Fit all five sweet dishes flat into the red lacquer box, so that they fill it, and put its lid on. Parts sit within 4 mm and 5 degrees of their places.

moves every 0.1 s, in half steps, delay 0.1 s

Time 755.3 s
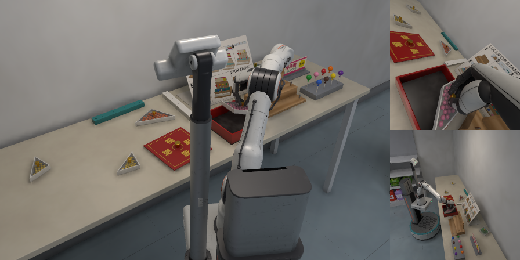C536 R559734629497600500409497541004t521552676i534579678m508577677r485561579l469559572e559651523

R500526498
R500528498
R500530498
R500530498
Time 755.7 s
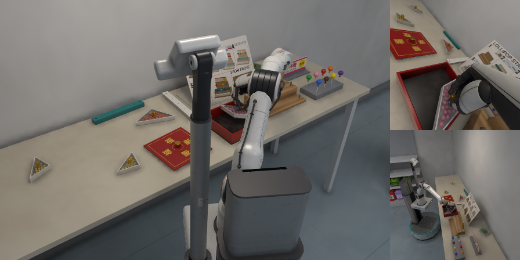C536 R559740629497600498408498540004t521552676i534579678m508577677r485561579l469559572e560654526

R500528498
R502522498
R504520497
R502514500
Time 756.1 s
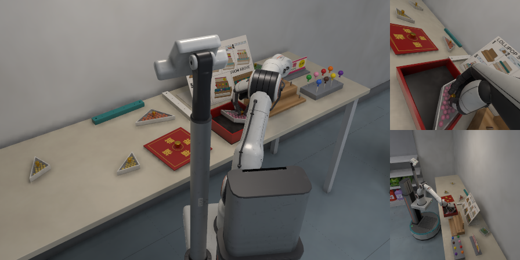C536 R559747629497600498408498540004t521552676i534579678m508577677r485561579l469559572e560655527

R502510500
hold
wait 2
Rt500505499i499497499m500498499
Rt500499500i500499500m500499500
